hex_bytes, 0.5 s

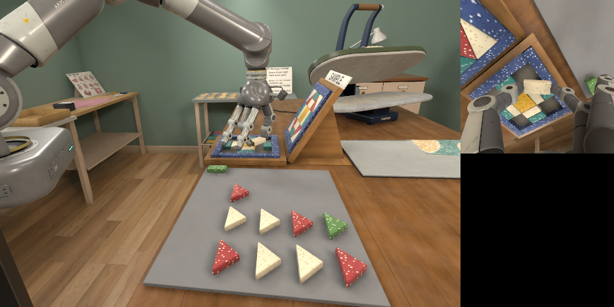R 76 260 814, 0 100 0, -72 0 -70, 52, tips 0 -39 176, 30 116 164, 0 36 178, -30 116 165. Base. Camera 340, -1 36 93, 100 4 0

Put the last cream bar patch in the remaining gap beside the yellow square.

6EC65781E81080E364C1F800800800800800800800800800800800800800800800
